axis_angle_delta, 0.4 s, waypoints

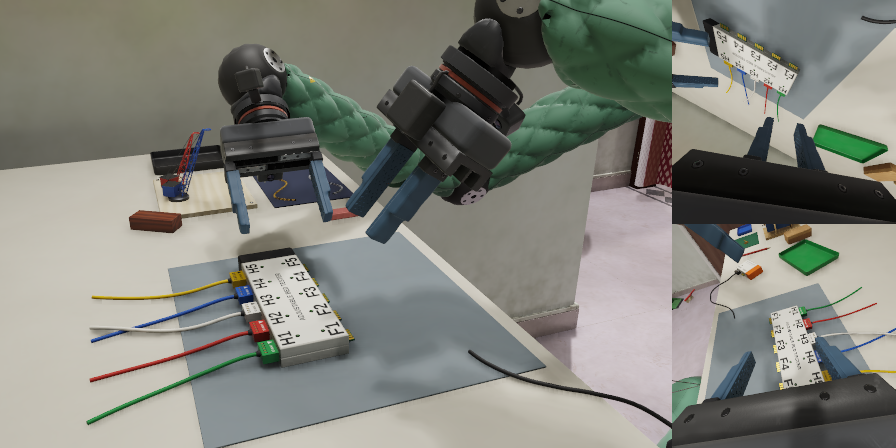R 952 -244 96, 17 78 -61, 97 -23 -2, 84. L 947 -67 156, 54 -26 -80, 6 96 -27, 30. Camera 1218 360 362, -44 -81 -39, -87 49 -2

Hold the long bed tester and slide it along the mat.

right position: 2.0 2.7 -3.7; rotation: -0.65 -0.20 0.74 4.1
left position: 0.8 -2.2 -3.6; rotation: 0.69 -0.32 -0.65 13.0
